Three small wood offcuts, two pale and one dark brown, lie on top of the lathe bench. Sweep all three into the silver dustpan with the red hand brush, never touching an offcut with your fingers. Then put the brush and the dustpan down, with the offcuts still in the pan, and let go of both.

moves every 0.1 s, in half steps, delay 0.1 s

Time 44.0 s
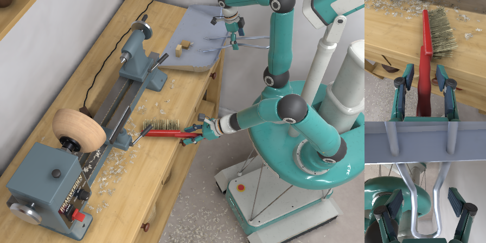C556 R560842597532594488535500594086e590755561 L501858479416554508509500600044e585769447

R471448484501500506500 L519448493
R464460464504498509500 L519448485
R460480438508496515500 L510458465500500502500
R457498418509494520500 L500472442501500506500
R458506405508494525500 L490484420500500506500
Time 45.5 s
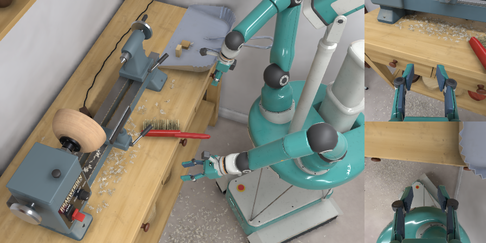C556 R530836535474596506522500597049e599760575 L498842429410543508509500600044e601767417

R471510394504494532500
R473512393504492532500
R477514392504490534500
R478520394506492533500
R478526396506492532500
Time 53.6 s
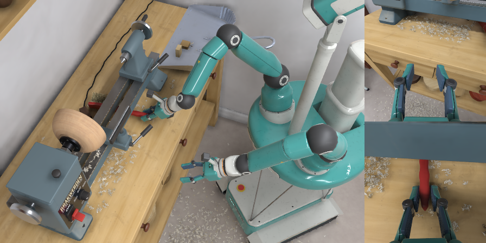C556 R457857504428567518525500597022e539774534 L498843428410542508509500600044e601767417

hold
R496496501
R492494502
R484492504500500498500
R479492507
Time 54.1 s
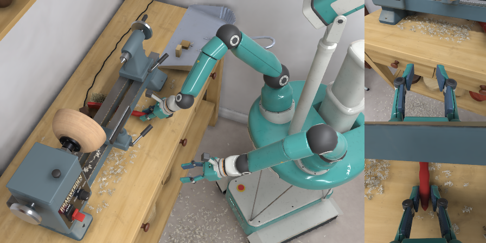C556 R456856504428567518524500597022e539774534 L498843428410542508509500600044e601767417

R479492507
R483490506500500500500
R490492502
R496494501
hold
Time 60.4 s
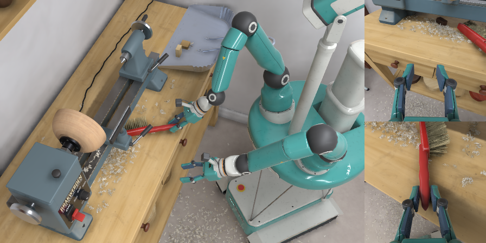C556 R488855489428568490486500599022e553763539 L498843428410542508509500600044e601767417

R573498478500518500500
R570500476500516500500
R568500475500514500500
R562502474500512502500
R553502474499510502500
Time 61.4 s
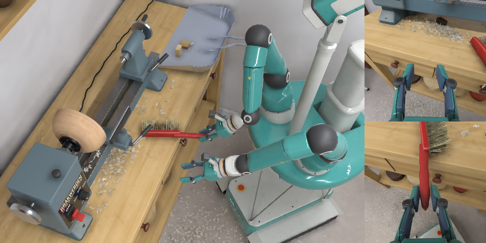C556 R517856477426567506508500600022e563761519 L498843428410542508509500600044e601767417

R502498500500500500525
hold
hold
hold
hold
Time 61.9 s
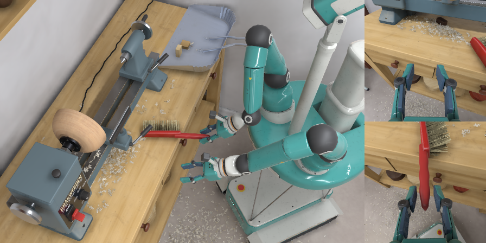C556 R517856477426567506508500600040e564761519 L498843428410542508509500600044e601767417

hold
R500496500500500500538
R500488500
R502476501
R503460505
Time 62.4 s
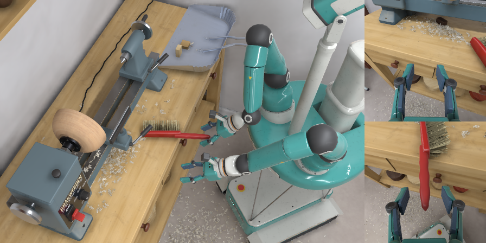C556 R517855477426567506508500600070e564761520 L498843428410542508509500600044e601767417

R503448514499502496500
R507450537500504490500
R511458561500504482500
R517470582498506476500
R522478597497508472500
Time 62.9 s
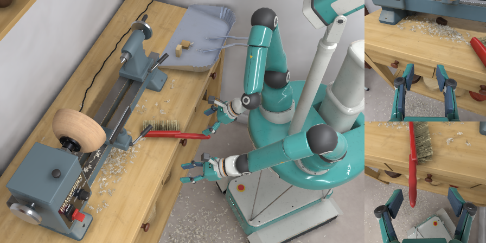C556 R519843487434575507510500599085e570756536 L498843428410542508509500600044e601767417

R524482603495508470500 L501496504
R526484605494508468500 L502498510500500500503
R527486607496508468500 L504498526500500498500
R527486607497508470500 L507500544499500496500
R529486606497508470500 L510502564500500494500
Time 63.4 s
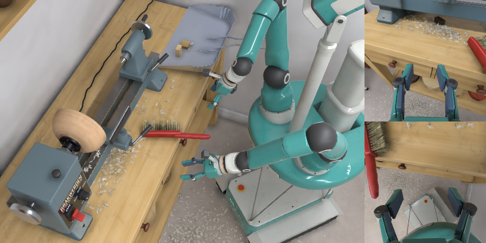C556 R526839516458591506517501598085e583757566 L498843432410543508509500600047e601767418

R531486606497508470500 L509502578500500494500
R531486606497508470500 L511502584499500494500
R533488605495508470500 L511504586499500494500
R536488602495508470500 L511504586500500494500
R538486604497508470500 L511504584500500494500
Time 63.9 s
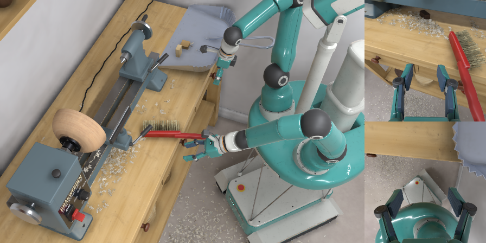C556 R535836544485599502524502597085e604760575 L501844454413548507509500600047e598764428

R538486604497508472500 L508502582500500494500
R538486604497508472500 L508502582500500494500
R538486604497506472500 L509502570500500494500
R538486604495506472500 L507500554499500496500
R538486604495506472500 L504498534500500498500
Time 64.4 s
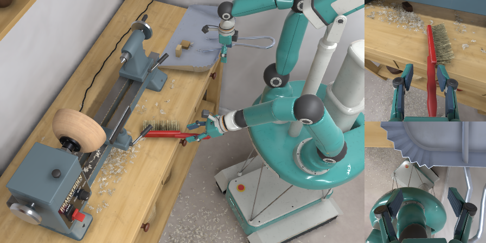C556 R545833572510599496530501595085e608756561 L504845475416553507508500600047e595763442

R540488601496506474500 L502498516
R542490593494506477500 L499498504
R540490579495506479500
R530494554496504484500 L500498500
R518496532500502490500
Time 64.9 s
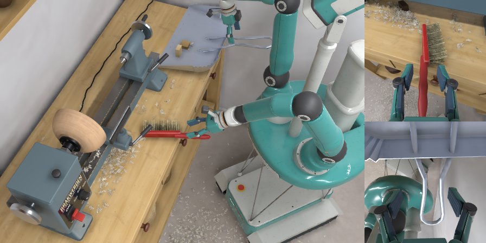C556 R555830596529595488535501594085e593754559 L504845479416554507508500600047e594763445

R508498516
hold
hold
hold
hold
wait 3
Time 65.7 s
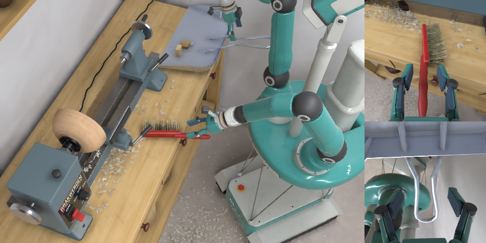C556 R557830599532594488536500593085e591755560 L504846479416554507508500600047e594763445

hold
R502504500 L500504500
R504512499 L496510501
R510524498 L492520500
R514534497 L490530500500498500500
R513538495 L490538500
R513540495 L487538499500498500500
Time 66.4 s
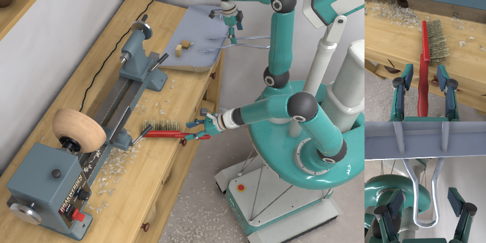C556 R559835598532594488536500593085e590755560 L502850479416554506508500600047e590765446

R513534495 L489534499
R511524495 L492526500
R506512499 L496516501
R502504500 L500506500
L500500500
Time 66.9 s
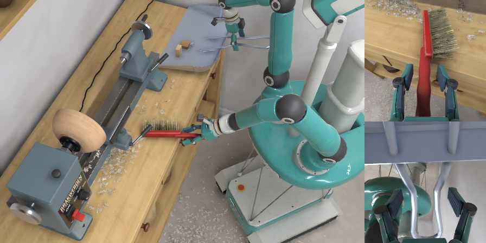C556 R561844597532594488536500593085e589755561 L500859479416554506507500600047e583770448

hold
R500498500498500500460 L500498500500500500460
R500498502498500500460 L500498500500500500460
R500498502500500500460 L500496500500500500460
L502496500500500500460
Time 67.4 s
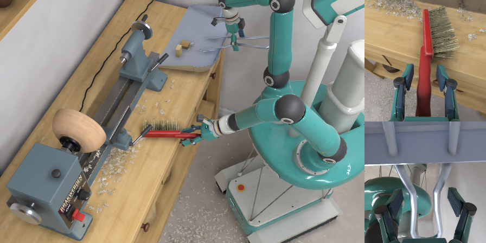C556 R561844597532594487536500593082e589755561 L499860479416554506507500600041e583771448

R502498500500500500460 L502498500500500500465
R502498500500500500460 L500498500
R500498500500500500460
R500498500500500500490
R500498500500500500490
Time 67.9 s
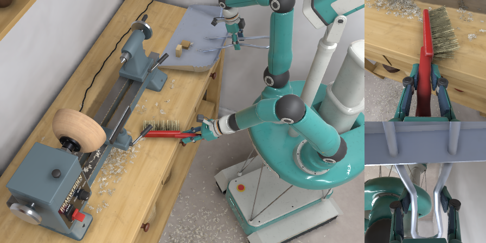C556 R561844597532594488536500593054e589755561 L500859478416554506507500600021e583771448

R500498500500500500490
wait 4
R508498498 L499492496
R519498495500498500500 L498486490
R535498491500496500500 L493476479500502500500
R548498488500494500500 L488470468500502498500
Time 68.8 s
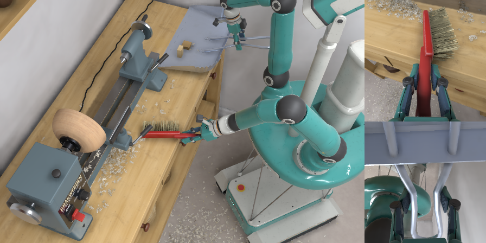C556 R564844596532594488535500594054e590754560 L499858477416555506507500600021e583770447

R557498488500494500500 L483466455501502498500
R561498487500492500500 L480470443
R561498487500490500500 L475478434500498500500
R557498488500488498500 L473484433498496500500
R537498493500484498500 L469488434499494502500
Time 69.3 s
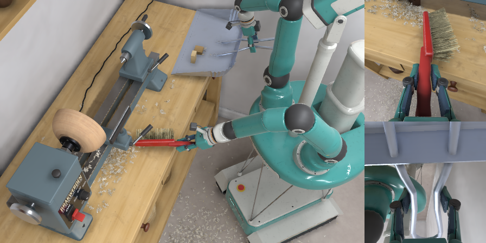C556 R580844593532594491527500596054e596752549 L493852462418557507508500600021e588768437

R516498498500482498500 L468492432500494502500
R488498503500478500500 L466494432500494502500
R469498501500474500500 L465494433
R462498497500474500500 L461496436499496502500
R467496490500474500500 L459496436
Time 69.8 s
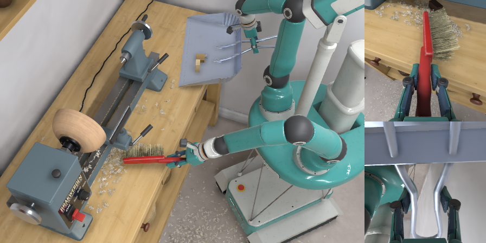C556 R579844592534594498506500600054e599752546 L484851443418557504504500600021e586772428

R473498482500476500500 L458496438500498502500
R478498479500476502500 L455498443
R478498479500474502500 L448498449500502502500
R477498481500474500500 L442498457499504502500
R475498484500476500500 L438498466499506502500
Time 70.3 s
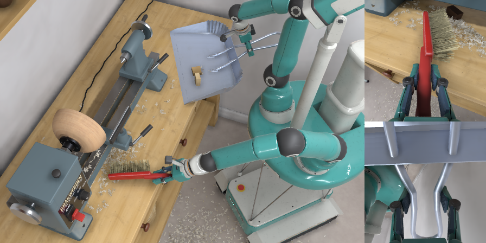C556 R571844587534594506482500598054e605753551 L470852427418557504505499600021e580779422

R474498486500480500500 L435496479500508502500
R479498489500484500500 L435494489500508502500
R484498494500486500500 L435494498499510504500
L439496503501512504500
L444496508500512502500
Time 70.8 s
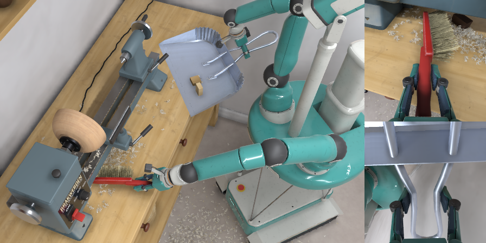C556 R565844584532594512465500594054e606754556 L453853422419557511514500599021e569793421

R500498500 L453498510499510502500
L460500512499508502500
L470496512494508501500
L480494509490508502500
L489490505492506502500
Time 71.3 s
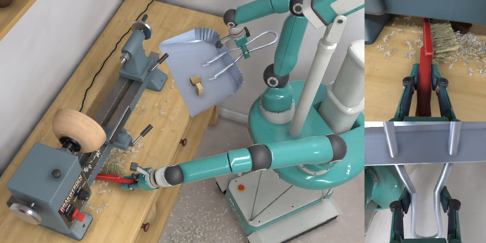C556 R565844584532594512465500594054e606754556 L442854425421559517523503597021e559810425

L495490503494504501500
hold
hold
L500496500
hold
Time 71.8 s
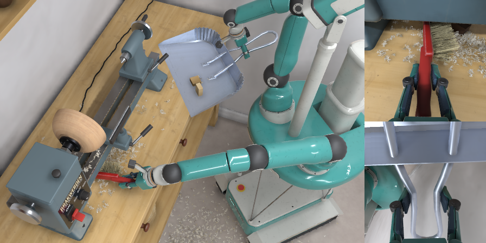C556 R565844584532594512465500594054e606754556 L441853425421559517526507596021e558813427

hold
hold
hold
hold
hold
L501496506500504502500
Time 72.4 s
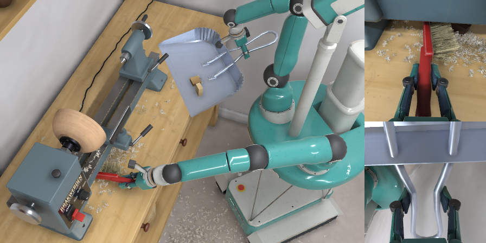C556 R565844584532594512465500594054e606754556 L441853425421559517525507596021e558813427

L501496512500506502500
L503496520500508500500
L503496528500510500500
L504498534500514502500
L507498537500516502500
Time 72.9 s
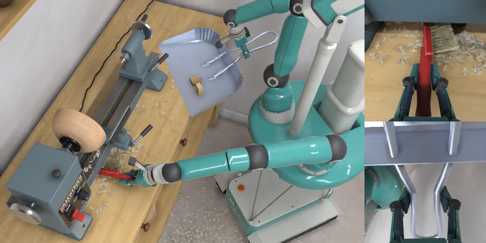C556 R565844584532594512465500594054e606754556 L442854429423560521531507595021e558813428

L510496539500516502500
L511494543500516502500
L514496548500518502500
L515494552500520502500
L517494553500520500500
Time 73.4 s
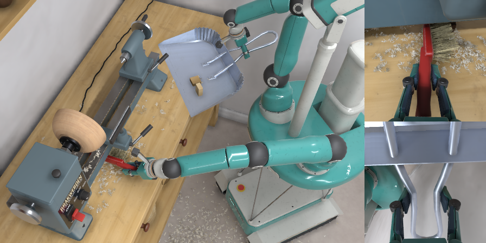C556 R565844584532594512465500594054e606754556 L444854441427559534546507588021e558810429

L522496554500520500500
L524496556502522501500
L524496556502522501500
L526496553500522500500
L528496553500524500500
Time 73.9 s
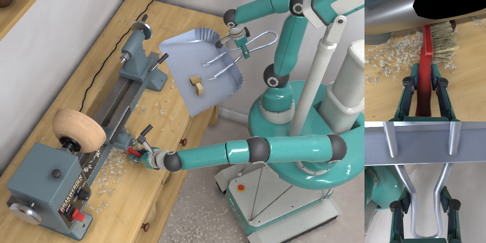C556 R565844584532594512465500594054e606754556 L450854456435559548563507577021e559807431

L530496552500526502500
L532496552500526502500
L533496549502524500500
L534496545502522500500
L535494541502520501500
